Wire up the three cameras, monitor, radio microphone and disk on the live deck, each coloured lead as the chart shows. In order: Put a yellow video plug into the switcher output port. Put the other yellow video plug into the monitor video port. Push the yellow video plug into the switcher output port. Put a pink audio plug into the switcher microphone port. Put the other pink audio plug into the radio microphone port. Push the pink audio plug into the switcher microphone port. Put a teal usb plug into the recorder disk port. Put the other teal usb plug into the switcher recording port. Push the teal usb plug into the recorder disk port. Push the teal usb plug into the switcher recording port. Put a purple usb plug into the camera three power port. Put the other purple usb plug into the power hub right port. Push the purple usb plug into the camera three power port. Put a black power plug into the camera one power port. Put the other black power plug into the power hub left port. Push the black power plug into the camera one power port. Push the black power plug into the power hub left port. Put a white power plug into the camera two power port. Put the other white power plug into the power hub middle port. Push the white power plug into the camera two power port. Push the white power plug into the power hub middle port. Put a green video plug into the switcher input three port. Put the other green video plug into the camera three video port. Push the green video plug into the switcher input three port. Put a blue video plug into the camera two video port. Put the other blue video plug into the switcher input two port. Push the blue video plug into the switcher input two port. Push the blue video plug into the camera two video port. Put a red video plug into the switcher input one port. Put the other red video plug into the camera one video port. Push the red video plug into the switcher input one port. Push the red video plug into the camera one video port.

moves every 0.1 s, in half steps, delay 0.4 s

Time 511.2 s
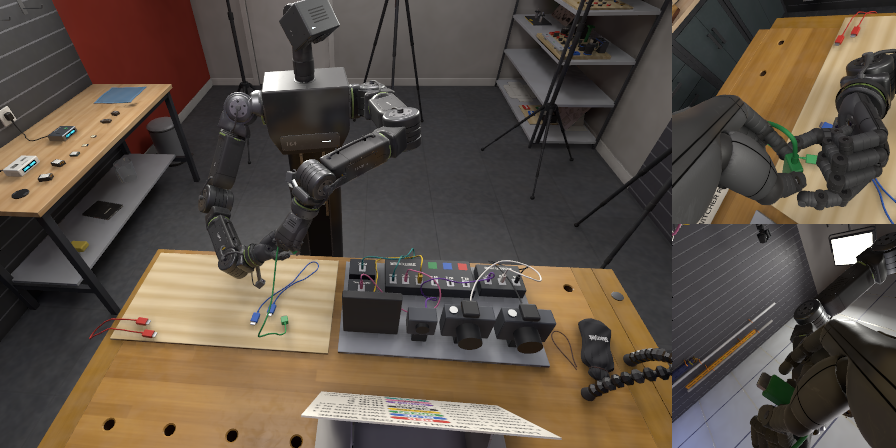C543 R467669411562451439562484577021t512516604i512563605m505537560r492534553l482533547e394688488 L466663410498596528565480573008t513476604i513449606m506462553r491464547l482465543e538616465

R476518528
R470522534
R466526538
R466526538
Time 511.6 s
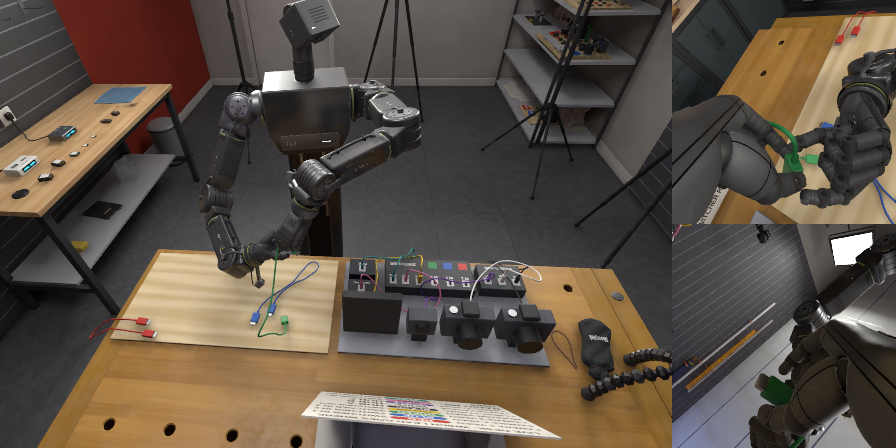C543 R466669412562451439562484577021t513516604i513563605m505537562r492534555l482532549e393689489 L466663410498596528565480573008t513476604i513449606m506462553r491464547l482465543e538616465

R474520530
hold
R494504510
hold
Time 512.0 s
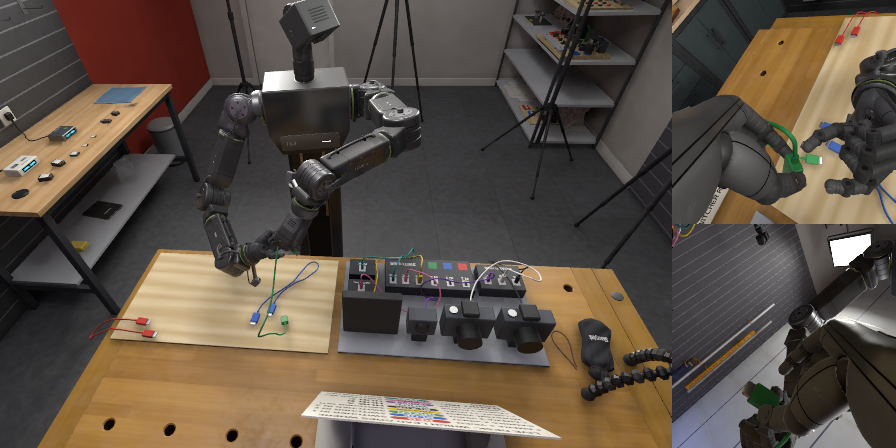C543 R462672416562451439562484576021t513516604i513563605m505537562r492534555l482532550e390690493 L466663410498596528565480573008t513476604i513449606m506462553r491464547l482465543e538616465

hold
L502498504
R498498502504502502500t500496500i500504500 L502494504498500500500
R490498502514510506500t500493500i500506500 L500484504490504500500
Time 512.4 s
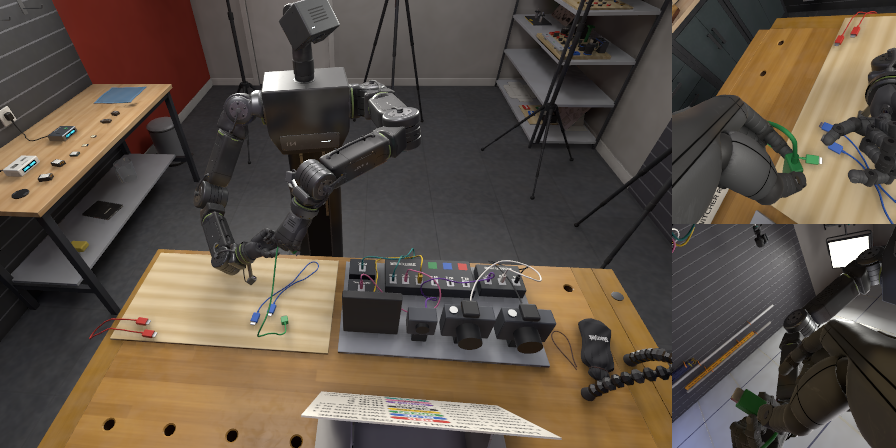C543 R458675419562451439562484577021t513516604i513563605m505537562r492534555l482532550e387690496 L466663410498596528565480573008t513476604i513449606m506462553r491464547l482465543e538616465

R476498500528520512500 L496472506478508502500
R462498500542534518500 L494456506466514504500
R450500500554542524500 L492444508456516506500
R444500500562550526500 L490436508450520506500
R442502498566552529500 L490432508446522506500e536460520
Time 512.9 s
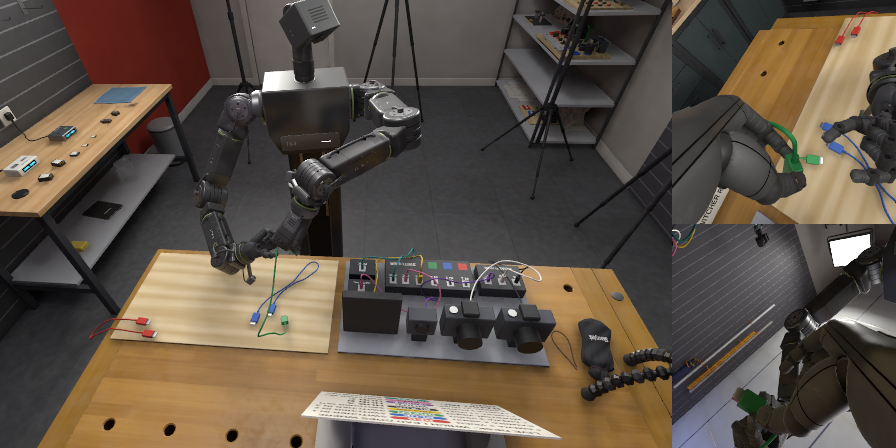C543 R458675419562453437563483575025t513513604i513566605m505537562r492534555l482532550e386690497 L466663410498596527565481573008t513476604i513449606m506462553r491464547l482465543e539615465

R442502494566554527500 L490430508444522506500
R442502492566554527500 L492430506442522506500
R444500490566554527500 L490430506442524506500
R440502488566556525500 L492432506442524506500
